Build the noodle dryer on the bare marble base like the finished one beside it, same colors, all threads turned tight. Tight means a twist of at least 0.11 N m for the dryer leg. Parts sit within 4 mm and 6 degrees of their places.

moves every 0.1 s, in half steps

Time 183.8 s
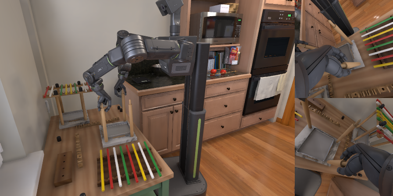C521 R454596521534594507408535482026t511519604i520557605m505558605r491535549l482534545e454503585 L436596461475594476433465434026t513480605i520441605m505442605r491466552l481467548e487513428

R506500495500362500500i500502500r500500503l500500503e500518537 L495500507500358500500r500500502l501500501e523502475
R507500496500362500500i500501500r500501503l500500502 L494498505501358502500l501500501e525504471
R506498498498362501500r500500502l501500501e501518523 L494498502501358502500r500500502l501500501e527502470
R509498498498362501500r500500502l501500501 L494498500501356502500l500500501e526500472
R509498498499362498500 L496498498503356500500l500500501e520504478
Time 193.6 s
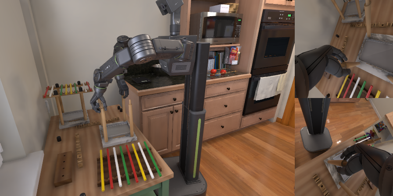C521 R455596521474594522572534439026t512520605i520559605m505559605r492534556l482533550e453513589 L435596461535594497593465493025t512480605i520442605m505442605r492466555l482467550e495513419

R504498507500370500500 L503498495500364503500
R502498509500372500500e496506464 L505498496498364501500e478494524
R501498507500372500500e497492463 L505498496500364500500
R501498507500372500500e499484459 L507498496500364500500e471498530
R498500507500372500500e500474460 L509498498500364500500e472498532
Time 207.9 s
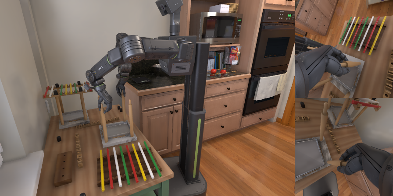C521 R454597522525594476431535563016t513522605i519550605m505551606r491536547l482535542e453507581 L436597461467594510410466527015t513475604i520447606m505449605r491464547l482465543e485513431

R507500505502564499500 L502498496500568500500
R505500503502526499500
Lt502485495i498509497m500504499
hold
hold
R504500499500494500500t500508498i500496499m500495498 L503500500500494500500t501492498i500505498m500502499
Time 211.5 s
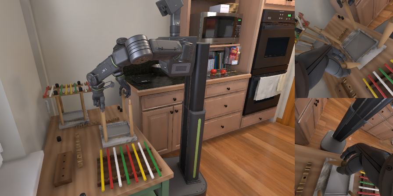C521 R456597522466594501594534498027t513520605i520559605m505559605r492534555l482533550e452516585 L435597461510594467527466410026t513480605i520442605m505442606r492466555l482467550e492513422

Rt500506500i500496500m500495500 Lt500495500i500505500
Rt500501499i500496500m500495500 Lt500498500i500501500m500501500
Rt500504499i499500500m500499500 Lt500494498i499501499m500501498r500500499l501500500
Rt501510497i499498499m500497498r500500499l501500499 Lt501488496i499503498m500503497r500500497l501500498
Rt501516495i499496498m500495497r500500497l501500498 Lt501485495i499505498m500505497
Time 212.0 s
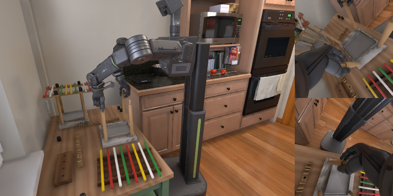C521 R455597521466594501594534498017t513524604i519554605m505554605r492534555l482533549e452516585 L435597461510594467527466410016t513476604i519447604m505447604r492466554l482467548e492513422

Rt501517495i499495498m500494497 Lt501487496l501500498
R504498502500508500500m500493497l500500498 L504498505500504500500t501487496i500505499m500506499r500500498l501500498
R503498500500548500500r500500498l500500498 L504498505500528500500r500500498
R503500497500596500500r500500498e501496517 L507498505499554498500r500500498l500500498
R500500494500630500500r500500498l501500498 L508498504497574500500t500486496i499504499m500505498r500500498l500500498
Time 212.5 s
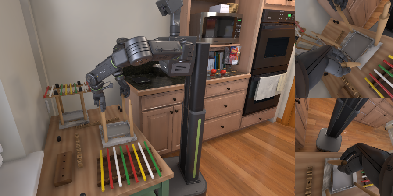C521 R455597521467594509591534476016t513525604i519553604m506555605r492534551l482533547e453515586 L435597461505594467515466407016t514476604i520448604m505448604r492466551l483467546e492515422

R499500496498642501500e505474525 L508498504497580500500t499488497i499503500m500504499r500500498
R497500497498644501500t501514495m499492497r500500498l500500498 L508500504500582500500t499487496i499503499m500505498r500500498l500499498
R496500498498646501500e506458508 L508500501500582500500t499486496i499504499r500499498e484514519
R494500500500646500500e505468506 L508498501500584500500
R493500501500646500500t502514496i500497500r500501498l500501499e503488513 L506498500499584498500l500499499
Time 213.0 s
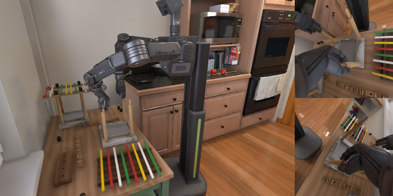C521 R455597521492594534520535409016t512525604i519553604m505555605r492534549l482533544e454508590 L435597461484594470458466416016t514476604i519448605m505448604r492465548l482466543e490517424

R494500502500646500500 L506500500499582498500
R494500505498646501500 L506500500497582500500r500499499
R495500507498646501500 L506500500498582501500e484500519
R494500508498646501500 L506500498498582501500e483484523
R496500508500646500500 L506498498497582500500
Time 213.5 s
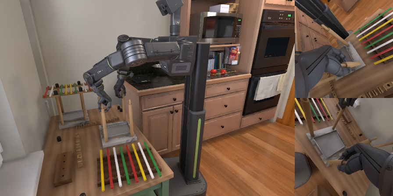C521 R455597521529594519422534448016t514526604i520553605m505555605r492535548l482534543e454511592 L436597461468594487414466462016t516476604i519448605m505448604r492464547l482465543e487517428

R498500510500646500500t500513496i499495498r500501499l500501499e494512474 L505498496497582500500t496486496r499499500
R501500510500646500500e494504465 L503500497499582498500e489488518
R502500512500646500500e497478447 L503500497500582500500e487480519
R505500512500646500500e499464438 L502500499498582501500t494487495
R505500512500638500500e502460438 L500498497498578501500
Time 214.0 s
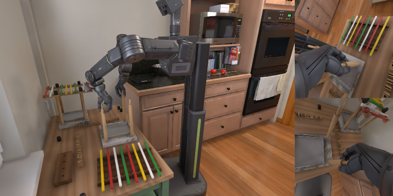C521 R455597522530594482418535546015t510526604i520553604m505552604r492536547l482535542e453510584 L436597461467594507408466519015t517475604i519447605m505449604r491464547l482465543e485513431

R504500507503596500500e502472453 L502498499498556501500t491487496
R503498503502550499500t505514496m500496499
R500498500t507514496m500499500
Lt500486496i500508498m500504499
Lt504487497i500509498
Rt506511497m500501500 Lt503491498i500507498m500503499
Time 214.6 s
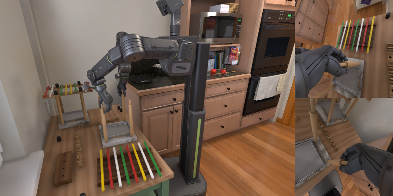C521 R455597522523594475437534570012t509526604i520553604m505549603r492536547l482535542e453506578 L436597461469594513413466536012t509474604i520447605m505451604r491464547l482465543e485512432

R497500500500496500500t502504499i500498500m500501500 L500500497500496500500t501497499i499502499m500500499
R497500500500492500500t500499500i500501500 L499500498500492500500t499500500i499499500m500498500
R499500498498488501500t500499500i500502500m500501500 L499500498500488500500t499501499i499498500m500497500
R499498498500480500500t501499500i500503500m500502500 L500500500498480501500t500502500i500498500m500496501
R499498496506444495500t501499500i500503500m500503500 L503500503494444502500t500502500i500497500m500496501
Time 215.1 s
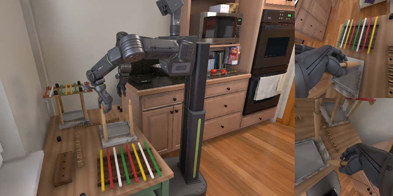C521 R455597522524594476433534566017t508523604i520555604m505551603r492536547l482535542e453506579 L436597461468594511411466531017t507476604i519445605m505448604r491464547l482465543e484513432

R498498491515404490500t501498500m500503500e502488487 L504498507488404502500t500503500i500497500m500496500e492504512
R499500490522374489500i500499500e503484476 L502498512484376500500i500498500m500498500e487504519
R502500490525372492500e500500484 L499496511482366497500t501502500m500498500r500500501l500500501e485504523
R503498495517408496500t502499500i500500501m500502501r500500501l500499502e497512497 L498498510482364494500t503501501m500498501r500502503l500501503e487510522
R503498497t503499500i500502500m500503501r500499503l500499503 L496498508484372490500t504501501m500497501r500502505l500502505e489512518
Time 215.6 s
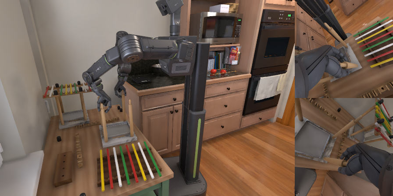C521 R454597521534593517406534501022t510521604i520556605m505555604r492535547l481535543e454505576 L436597461479593470421466448024t509479604i519442605m505443605r491465549l482466545e482513435

R501498502503486500500i500502500m500503501l500499502 L495498507491410492500t504501501r500500504
Rt502499500i500502500m500503501r500499505l501498503 L498498504496454495500r500500503l500500503
Rl501499502 Ll501500502
Lr500500502
Rr500500502l500500501 Ll501500501
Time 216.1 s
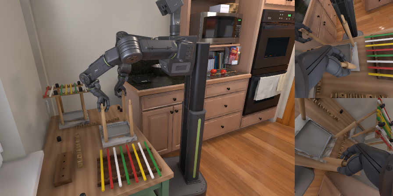C521 R454597521533592518406534499025t512520604i520558605m505558605r492534553l482533547e453505576 L435597461492593463439466428026t512480605i519442605m505442605r491465554l482467549e482514436

Rl500500501 Lr500500501l500500501
Rr500500502l500500501
R503500500l500500501 Lr500501501
Rl500500501
Rl500500501
Rl500500501
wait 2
Rt501504500i500496500m500496500l501500501 Lt500493499i500504500m500504500
Ri500491500
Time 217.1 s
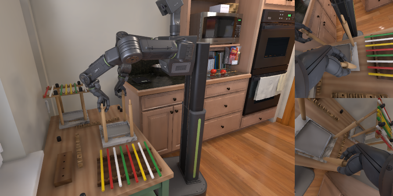C521 R455597521533592518406534499021t512522604i520556605m505556605r492534555l482533550e453505576 L435597461492593463439466429021t512478605i519444605m505444605r491466555l482467550e482514436

Rt500504500i500496500m500495500 Lt500494500i500505500m500504500
Rt500499500i500501500m500495500 Lt501501500i500505500m500504500
Ri499500500m500498500 Li500505500m500504500
Rt501511497i499493498m500497498r500500499l500500499 Lt501492498i500502499m500502499
Rt502521494i499488497m500493496r500500497l500500498 Lt502478493i499506497m500506497r500500498l501500498
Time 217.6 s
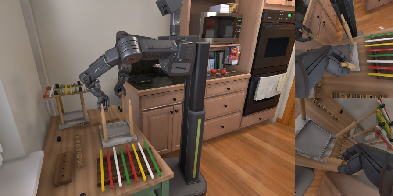C521 R454597521533592518406534499016t513524604i520554605m505552605r492534555l482533550e453505576 L435597461492593463439466429017t512477605i520448605m505448605r491466555l482467550e482514436

Rt502518495 Lt503469487i498511495m500511494
R501498502500508500500t502519493i498488496m500492496l500500498 L504498502498508501500t503472488r500500497
R501498502500524500500r500500498l500500498 L507498502498524501500t503478492i499508497m500510495l501500498
R503498503500538500500t502519493r500500498 L507498502498538501500t503475491i499510497m499511495r500500498
R503498503500544500500r500500498l501500498 L507498502500544500500t503472488i498511496m499512494r500500498l500500498
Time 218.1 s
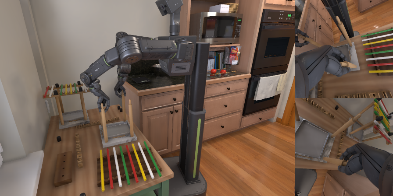C521 R454597521535593514406534509015t512524604i520552605m505552604r492534551l482533547e453506576 L435597461487593464431466436015t513475604i520448605m505448604r491466552l483467547e482514436

R501498504500546500500 L507498499500546500500t502469486i498512495m500513494r500500498l500500498
R502498506500546500500t505520493i498490497r499500498l500501498 L508498501498548501500t502470486i498513495r500500498e492496512
R502498506499546498500t506523491i498489496m499489495r499500498l500500498 L508498501497548500500t500470486r500500498l500499498
R502498506500548500500t507525489i498488495m499489495l500500498 L507496499497548500500r500499498
R504498505502548499500t508528488i498486495m499488495r500501499l500501499e501498492 L507496496497548500500
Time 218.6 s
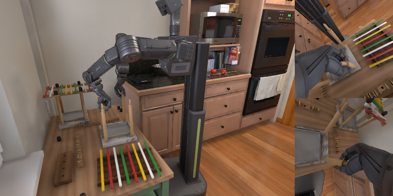C521 R454597521538593500417534544014t509525604i521551605m505551604r491534548l482534544e453508576 L435597462475593472412466466014t517475605i520448605m505449604r492466549l482466544e481514437

R504498505502548499500r500501499e504482483 L507498496498548501500
R501498504499546498500t509528488r500501499 L507498496498548501500t496470486m500511495r500499499l500499499
R501498504499546498500i495486494r500501499l500501499 L506496495498548501500e498490504
R501498504500546500500 L506496495497548500500t493469486m500509496r500499499
R501498504502548499500t511527487r500501499 L506496495497548500500
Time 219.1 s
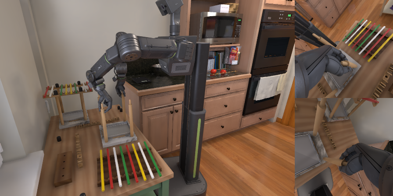C521 R455597522536593488434534567012t508526603i520552605m504549604r492535547l482535543e453506573 L436597462468593482406466495013t517475605i519447605m504451604r492465548l482465543e481512437

R503498503500540497500i497485494m501492496 L505498493498540501500
R501498502500524497500 L503498495498526501500t494470486
Rt512528487 Lt502472487i498517494m500507496
R500498500 Lt510483493i498514496m500507497
L497498497498500501500t509489495i498511496
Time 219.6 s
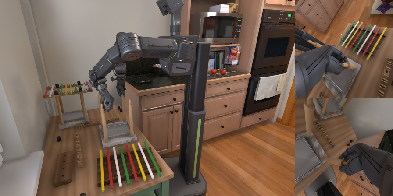C521 R455597522533593483446533578013t509526603i520552605m505550604r492536547l482535542e453507573 L437597462465593487407466512000t506459599i520452604m505452603r492464547l482465543e482511437

Lt509490497i498510497m499509497
Rt513528488i497484494m499491496 Lt508494498i499509497m499507498r500499499
Lt508498500i499506498m499505499
L496490495t507502502i500504499m500502500
L495476497t507504503i500503500m500501500
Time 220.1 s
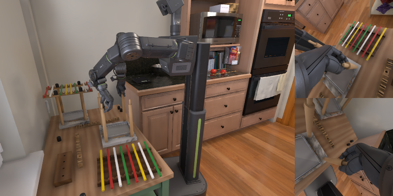C521 R455597522533593483447533578012t510526604i521552605m504548603r492536547l482535542e453507573 L437597462465593487407466512000t506460601i520452605m505452605r492464547l482465543e481511437

L495458497t507506503i500502500r500501501l500500501e506468500
Rt513529486i496483493m500495497 L496444498t507505503r500501502l501501502e507452505
R498500504499502498500 L496440498r500501503l501501503e508448506
L497446500t506506502i500500499m501500500r500501503e508460504
Rm500497499 L499460498t505509502i500497500m501498501r500501504l500501504
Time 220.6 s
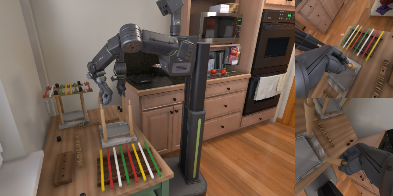C521 R455597522533593483447533578012t511525604i518553605m504546602r492536547l482535542e453507573 L436587461464592487407466512000t509464603i520453605m505452605r492465550l482466545e483503437

L499476498t506509502m500498501
Lt504506501
Lt500501500r500500502l500500501
Rm500499500 Lt499499500l500500502
Lt498498500r500500502
hold
Lt499502500i500497500m500497500
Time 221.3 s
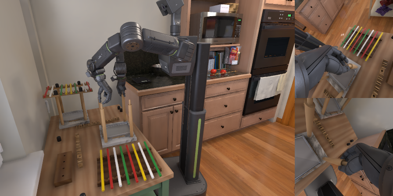C521 R455597522533593483447533578012t511525604i518553605m504546603r492536547l482535542e453507574 L436584461464593487407466512009t513471605i520450605m505450605r492466555l482467550e483501437

Lt500508500i500491500m500491500
Lt500510500i500490501m500490500
Lt500508500
Li500497500
hold
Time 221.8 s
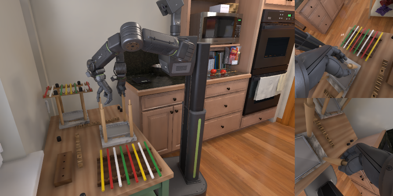C521 R455597522533593483447533578012t511525604i518553605m504546603r492536547l482535542e453507574 L436584461464592487407466512029t512482605i520440605m505440606r492466555l482467550e483501437

Lm500499500
hold
Rm500500501
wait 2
L498514501
L497530500
L497548500
L500554500
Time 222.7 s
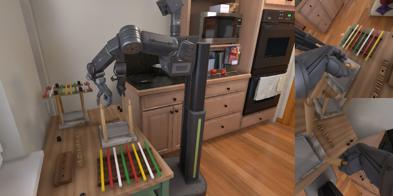C521 R455597522533593483447533578012t511525604i518553605m504547604r492536547l482535542e453507574 L436588461464593487407466512030t512482605i520440605m505439606r492466555l482467550e482504437

L501554502e488530510
L501544502
L501528502
hold
hold
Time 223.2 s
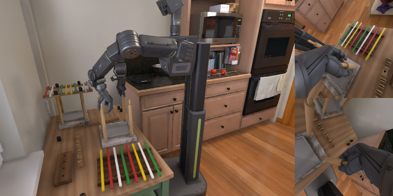C521 R455597522533593483447533578012t511525604i518553605m504547604r492536547l482535542e453507574 L436597461464593487407466512030t512482605i520440605m505439606r492466555l482467550e481509439

hold
L500498503500496500500t500498500m500501500
L500498503500492500500t501493499i500503500m500503499l500500499
L500500503500490500500t500498500i500502500m500502500l501500500
L500500503500486500500i500501500
L500500503500468500500t500501500
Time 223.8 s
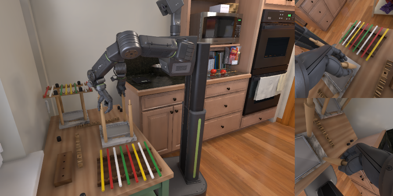C521 R455597522533593483447533578012t511525604i518553605m504547604r492536547l482535542e453507574 L436597461465593485406466507026t512480605i520442605m505441605r492466555l482467550e481509439

L498498504500450500500
L498498504500436500500e495512504
L497500505500434500500
L498500504500454500500
L500500503500476500500
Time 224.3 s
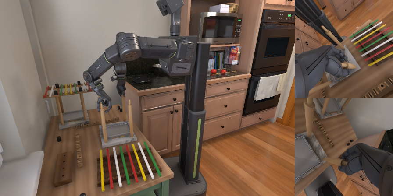C521 R455597522533593483447533578012t511525604i518553605m504547604r492536547l482535542e453507574 L435597461475593472412466467026t512480605i520441605m505441605r492466555l483467550e480512439

hold
hold
hold
Lt500495500i500505500m500505500
L500498503
Lt500499500i500505500m500506500
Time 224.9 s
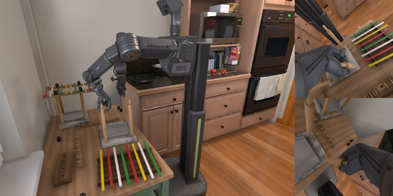C521 R455597522533593483447533578012t511525604i518553605m504547604r492536547l482535542e453507574 L435597461475593471412466466020t512478605i520446605m505446606r492466555l483467550e480512439

Li500505500m500506500
Rm500501501 Lt501492498i500503499m500503498
Lt502480494i499507497m500507496r500500498l500500498
Lt503470488i498511495m499512493
Lt503470487i498512495m499513493r500500498l500500498
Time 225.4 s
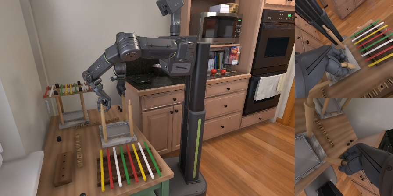C521 R455597522533593483447533578012t511525604i518553605m504548604r492536547l482535542e453507574 L435597461475593471412466466015t512476604i520450604m504447605r492466553l482467548e480512439

Rm500499499 L503500503498508501500t503470487m500515493r500500498l500500498
L503498503498522501500r500500498
L504498502498534501500r500500498l501500498e498492504
L504498499500542500500r500500498
L503498497498544501500m498514494r500500498l500500498
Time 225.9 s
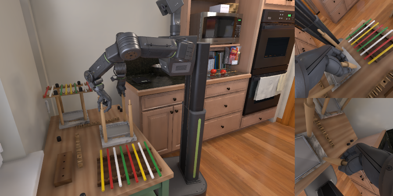C521 R455597522533593483447533578012t511525604i518553605m504547604r492536547l482535542e453507574 L435597461470593477407466484015t516477605i520450604m506448605r492466550l483467546e480511439

L503498497498544501500
L503498497498546501500t499469487m499513494r499500498l500500498e501490502
L503498497498544501500
L503498497498544501500
L503498497498544501500t495470486r500499499l500499499
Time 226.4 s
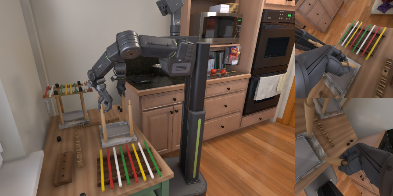C521 R455597522533593483447534578012t511525604i518553605m504547604r492536547l482535542e453507574 L436597461465593488407466515014t519476605i520449604m504450604r491466548l482467544e481509438

L502498496498546501500
L502498496497546503500e503488497
L500498497497536503500t491470486i498513495m501510495r500499499l500499500
L502498499497522503500
Lt488471486r500499499
